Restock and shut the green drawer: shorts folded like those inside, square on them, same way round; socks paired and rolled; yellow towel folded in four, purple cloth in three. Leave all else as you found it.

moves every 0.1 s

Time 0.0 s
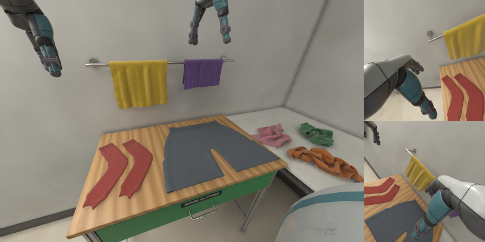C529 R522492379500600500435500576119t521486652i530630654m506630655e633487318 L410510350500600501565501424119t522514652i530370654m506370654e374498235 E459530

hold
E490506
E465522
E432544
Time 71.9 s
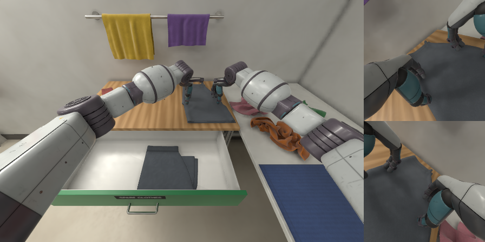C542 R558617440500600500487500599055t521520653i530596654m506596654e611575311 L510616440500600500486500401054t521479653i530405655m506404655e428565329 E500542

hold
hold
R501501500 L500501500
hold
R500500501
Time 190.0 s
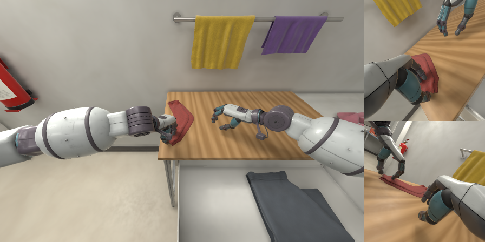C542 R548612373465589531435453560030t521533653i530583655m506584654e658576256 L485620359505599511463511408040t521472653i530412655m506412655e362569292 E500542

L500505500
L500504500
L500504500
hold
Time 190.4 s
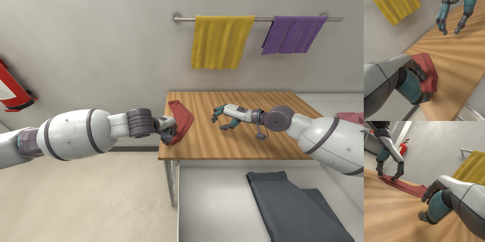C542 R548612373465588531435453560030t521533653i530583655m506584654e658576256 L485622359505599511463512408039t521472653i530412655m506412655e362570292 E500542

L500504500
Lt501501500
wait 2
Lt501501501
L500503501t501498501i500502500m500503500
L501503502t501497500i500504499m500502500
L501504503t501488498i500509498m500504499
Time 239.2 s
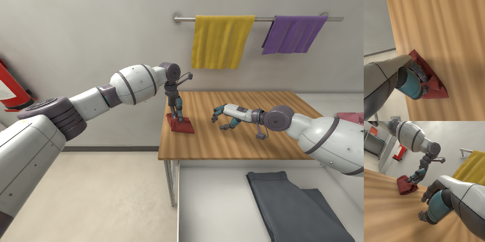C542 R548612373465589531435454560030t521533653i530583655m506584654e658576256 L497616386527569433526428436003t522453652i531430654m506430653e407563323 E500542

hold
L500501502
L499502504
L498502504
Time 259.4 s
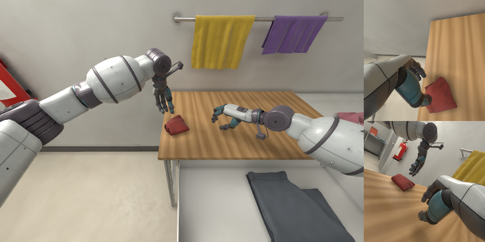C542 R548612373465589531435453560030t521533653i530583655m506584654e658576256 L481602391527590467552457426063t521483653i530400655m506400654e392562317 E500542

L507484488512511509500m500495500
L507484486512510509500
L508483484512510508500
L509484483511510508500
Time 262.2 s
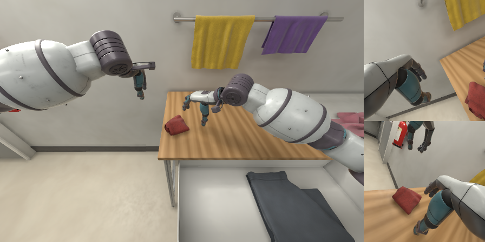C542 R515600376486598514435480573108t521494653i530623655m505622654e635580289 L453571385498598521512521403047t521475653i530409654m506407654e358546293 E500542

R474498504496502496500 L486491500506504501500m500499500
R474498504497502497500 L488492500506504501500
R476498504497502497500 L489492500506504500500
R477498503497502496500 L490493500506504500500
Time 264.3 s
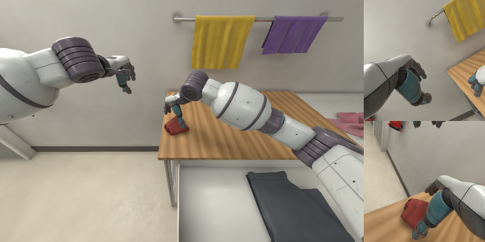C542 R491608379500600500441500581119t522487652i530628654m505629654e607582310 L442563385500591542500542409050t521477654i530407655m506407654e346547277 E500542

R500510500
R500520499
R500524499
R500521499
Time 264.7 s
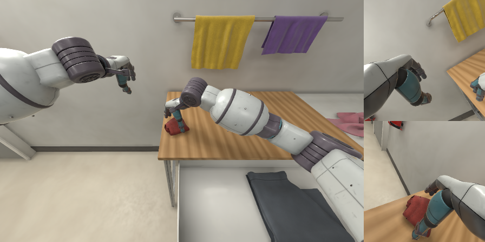C542 R491616379500600500441500581119t522487652i530628654m505629654e607585309 L442563385500591542500542409050t521477654i530407655m506407654e346547277 E500542

R500517500
R500515500
R500512499
R500510500
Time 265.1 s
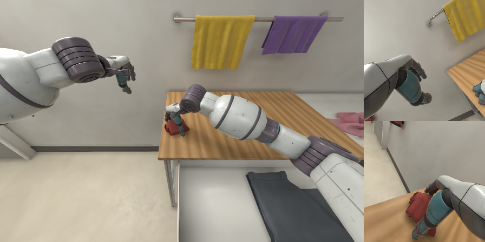C542 R491622379500600500441500581119t522487652i530628654m505629654e607589307 L442563385500591542500542409050t521477654i530407655m506407654e346547277 E500542

R500507500
R500506500
hold
hold
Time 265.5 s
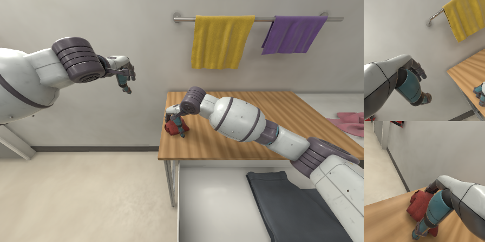C542 R491624379500600500441500581119t522487652i530628654m505629654e607590307 L442563385500591542500542409050t521477654i530407655m506407654e346547277 E500542

Rt500506501i500499500m500498500
Rt500510501i500495500m500494500
Rt500512501i500493500m500491500
Rt500511500i500493499m500490500
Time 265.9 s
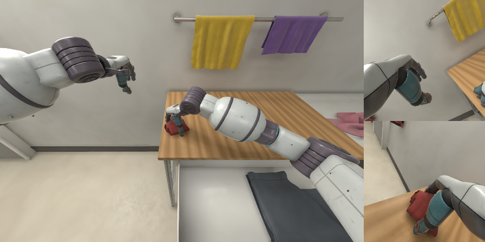C542 R491624379500600500441500581102t522498653i530619656m505622654e607590306 L442563385500591542500542409050t521477654i530407655m506407654e346547277 E500542

Rt500511500m500489500
Rt499511500i500495499m500489500
Rt500511500i500493500m500489500
Rt500511500i500491500m500489500
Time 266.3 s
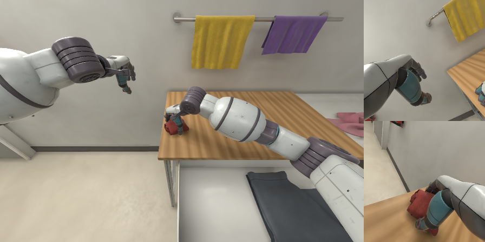C542 R491624379500600500441500581079t521510653i530611655m505609654e607590307 L442563385500591542500542409050t521477654i530407655m506407654e346547277 E500542

Rt500511500i500489500m500489500
Rt500510500i500489500m500489500
Rt500509500i500489500m500489500
Rt500507500i500489500m500495500
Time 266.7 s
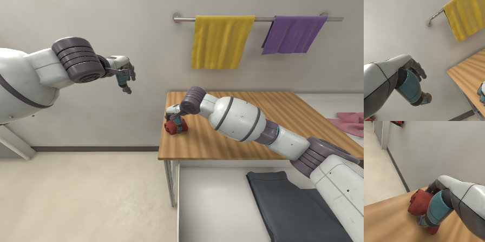C542 R491623379500600500441500581055t521521653i529598655m506595654e607590307 L442563385500591542500542409050t521477654i530407655m506407654e346547277 E500542

Rt500502500i500495500m500495500
Rt500502500i500495500m500496500
Rt500503500
Rt500502500i500497500m501500500
Rt500507499i500495499m500499499
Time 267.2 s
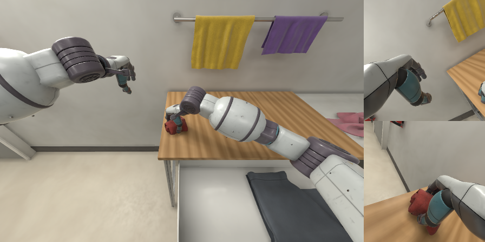C542 R491623379500600500441500581048t521523653i529591655m506591654e607590307 L442563385500591542500542409050t521477654i530407655m506407654e346547277 E500542

Rt500509499i500493499m500497500
hold
Rm500497500
Rm500498500
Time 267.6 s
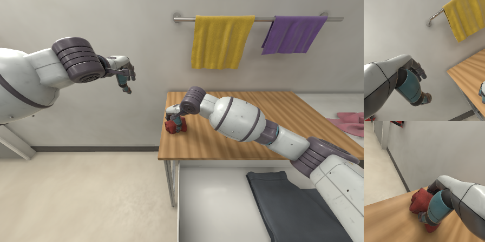C542 R491624379500600500441500581037t521529653i529585654m506589654e607590307 L442563385500591542500542409050t521477654i530407655m506407654e346547277 E500542

Rt500501500m500498500
hold
Rt500499500
hold
hold
hold
hold
Rt500499500
hold
Ri500500501
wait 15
R500499500t500503500i500498499m500499500
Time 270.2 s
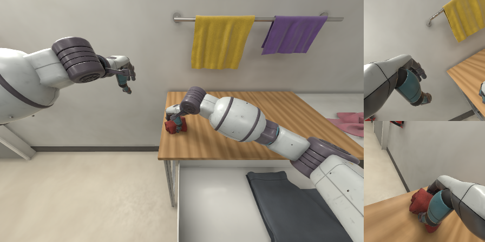C542 R491624379500600500441500581037t521528653i529585655m506587654e607590307 L442563385500591542500542409050t521477654i530407655m506407654e346547277 E500542

R500497500t501507500i500496499m500497500e501495502
R500495500t501507499
R501493501
R501492500t500502500i500498500m500498500
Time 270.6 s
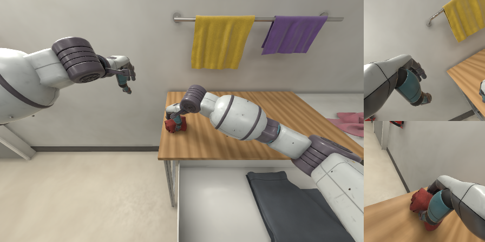C542 R491621379500600500441500581028t522534652i529582654m506585654e607588307 L442563385500591542500542409050t521477654i530407655m506407654e346547277 E500542

R501491500t499500500i500499500
R501491500t499499501m500499500
R502490500
R503489499499501500500
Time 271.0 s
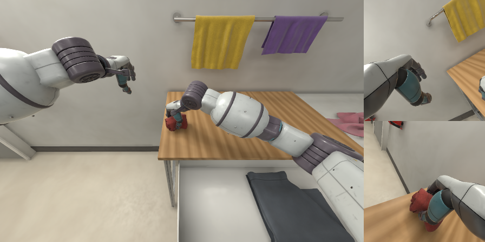C542 R492617379500600500442500581030t521532653i529581654m506584654e608587308 L442563385500591542500542409050t521477654i530407655m506407654e346547277 E500542

R505487499499503500500m500499500
R508485498500504500500
R510484496500504500500
R513482495500503500500
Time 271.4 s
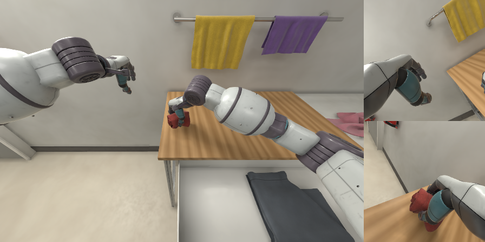C542 R495611377500600500446500584029t521532653i529581654m506583655e610584308 L442563385500591542500542409050t521477654i530407655m506407654e346547277 E500542

R514480494500503500500
R516479494500503500500e513487498
R516479493500503500500
R510487496
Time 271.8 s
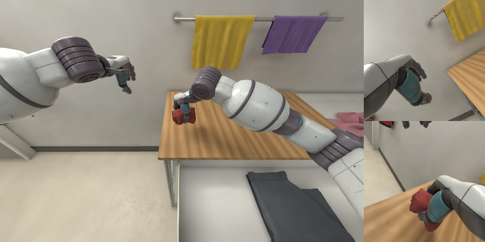C542 R502602374500600500450499586029t521532653i529581654m506583655e616580306 L442563385500591542500542409050t521477654i530407655m506407654e346547277 E500542

R503495499
hold
hold
R500500500
hold
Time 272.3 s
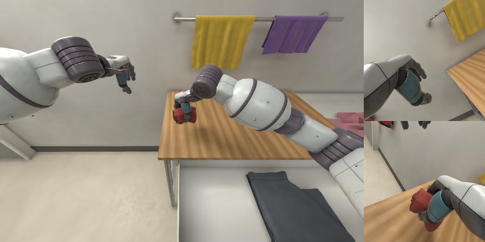C542 R502602374500600500450500586029t521532653i529581654m506583655e616579306 L442563385500591542500542409050t521477654i530407655m506407654e346547277 E500542

hold
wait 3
B499498500
B497497500
B496496500
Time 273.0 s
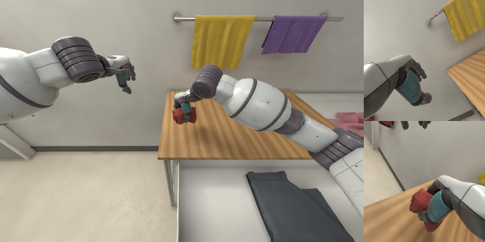C542 R502602374500600500450500586029t521532653i529581654m506583655e616579306 L443563385500591542500542409050t521477654i530407655m506407654e346547277 E500542

R501499499500501500500 B496495500
B495494500
B494494500
B494493500
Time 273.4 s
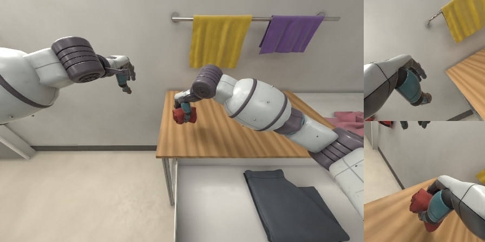C542 R502602374500600500450500587029t521532653i529581654m506583655e616579306 L442563385500591542500542409050t521477654i530407655m506407654e346547277 E500542

B494492500
R500500500 B493492500
B493492500
B493492500
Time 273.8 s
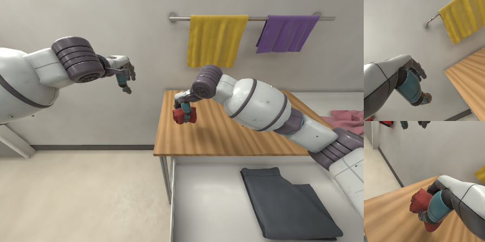C542 R502602374500600500450500587029t521532653i529581654m506583655e616579306 L442563385500591542500542409050t521477654i530407655m506407654e346547277 E500542

B494493500
B494494500
B494494500
B495494500
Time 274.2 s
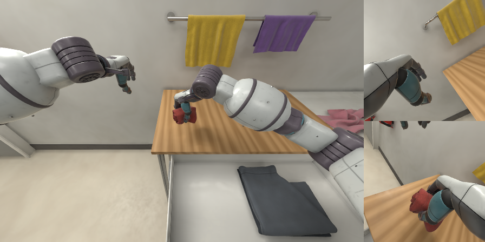C542 R502602374500600500450500587029t521532653i529581654m506583655e616579306 L442563385500591542500542409050t521477654i530407655m506407654e346547277 E500542

B496495500
B497497500
B498498499
hold
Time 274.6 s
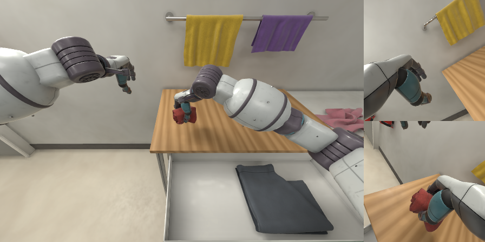C542 R502602374500600500450500587029t521532653i529581654m506583655e616579306 L442563385500591542500542409050t521477654i530407655m506407654e345547277 E500542

hold
B499499501
B498497500
B497496500
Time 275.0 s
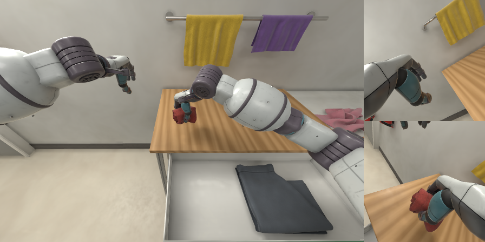C542 R502602374500600500450500587029t521532653i529581654m506583655e616579306 L442563385500591542500542409050t521477654i530407655m506407654e346547277 E500542

B496495500
B495494500
B494493500
B493493500
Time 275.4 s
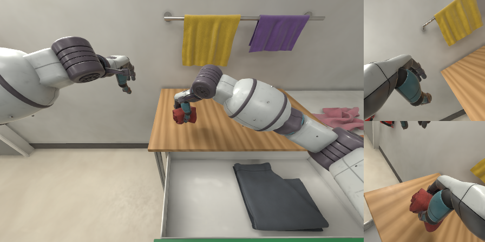C542 R502602374500600500450500587029t521532653i529581654m506583655e616579306 L442563385500591542500542409050t521477654i530407655m506407654e346547277 E500542

B493493500
B493492500
B493492500
B494492500
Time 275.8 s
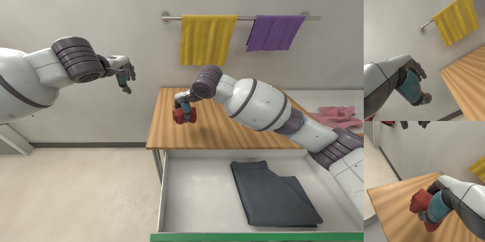C542 R502602374500600500450500587029t521532653i529581654m506583655e616579306 L442563385500591542500542409050t521477654i530407655m506407654e346547277 E500542

B494493500
B494493500
B494494500
B495494500
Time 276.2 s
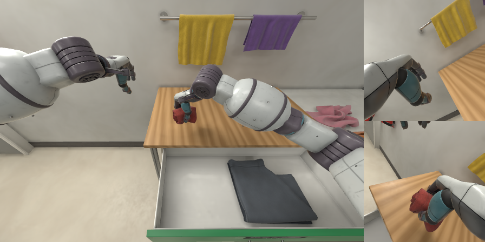C542 R502602374500600500450500587029t521532653i529581654m506583655e616579306 L442563385500591542500542409050t521477654i530407655m506407654e346547277 E500542

B496495500
B497497500
B498498500
hold
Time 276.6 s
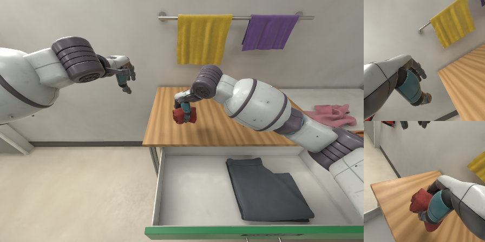C542 R502602374500600500450500587029t521532653i529581654m506583655e616579306 L442563385500591542500542409050t521477654i530407655m506407654e345547277 E500542

hold
B499499500
B498497500
B497496500
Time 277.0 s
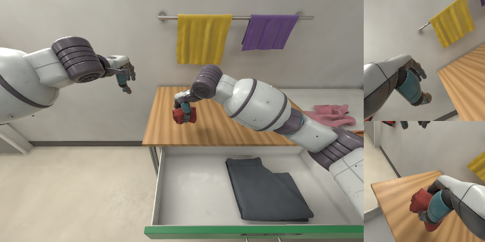C542 R502602374500600500450500587029t521532653i529581654m506583655e616579306 L442563385500591542500542409050t521477654i530407655m506407654e346547277 E500542

B496495500
B495494499
B494493500
B493493500
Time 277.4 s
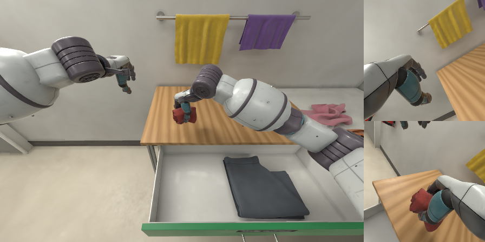C542 R502602374500600500450500587029t521532653i529581654m506583655e616579306 L442563385500591542500542409050t521477654i530407655m506407654e345547277 E500542

B493493500
B493492500
B493492500
B494492500
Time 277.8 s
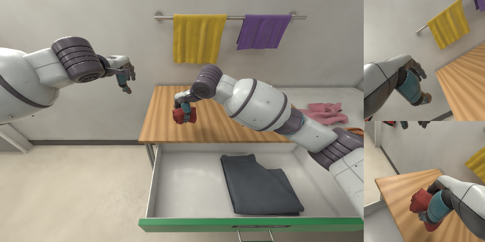C542 R502602374500600500450500587029t521532653i529581654m506583655e615579307 L442563385500591542500542409050t521477654i530407655m506407654e345547277 E500542

B494493500
B494493500
B494494500
B495495500
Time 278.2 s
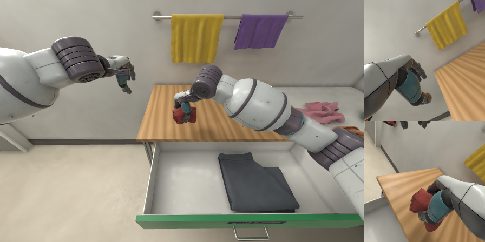C542 R502602374500600500450500587029t521532653i529581654m506583655e616579306 L442563385500591542500542409050t521477654i530407655m506407654e345547277 E500542

B496496500
B497496500
hold
hold
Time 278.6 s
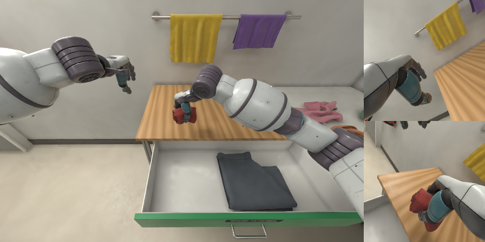C542 R502602374500600500450500587029t521532653i529581654m506583655e616579306 L442563385500591542500542409050t521477654i530407655m506407654e345547277 E500542

B500499500
B499498500
B497497500
B496497499
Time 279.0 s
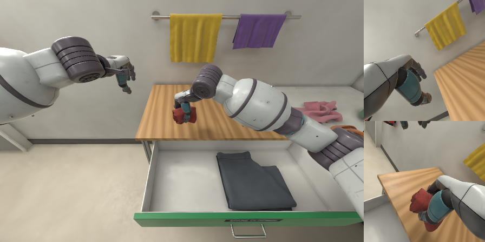C542 R502602374500600500450500587029t521532653i529581654m506583655e616579306 L442563385500591542500542409050t521477654i530407655m506407654e345547277 E500542

B496495500
B495494500
B494493500
B494493500
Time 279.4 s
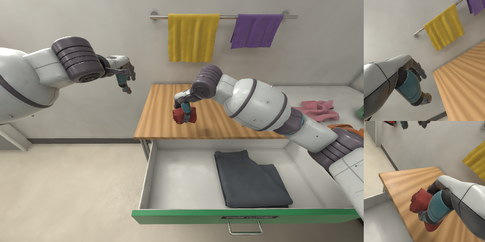C542 R502602374500600500450500587029t521532653i529581654m506583655e616579306 L442563385500591542500542409050t521477654i530407655m506407654e345547277 E500542

B494493500
B493493500
B493492500
B493492500
